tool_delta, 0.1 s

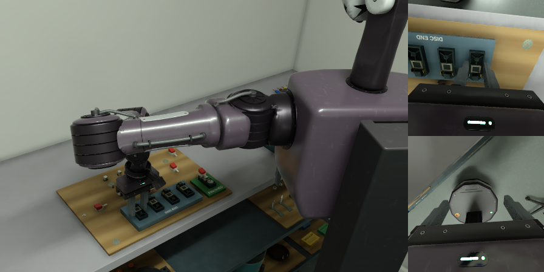R 366 846 1119, 0 100 0, 99 0 15, 110. L -115 848 942, 0 100 0, -76 0 -65, 28. Base. Camera 888, 4 53 85, 100 -8 0

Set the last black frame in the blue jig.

R500500500500500500500 L501499501500499500515 B500500500
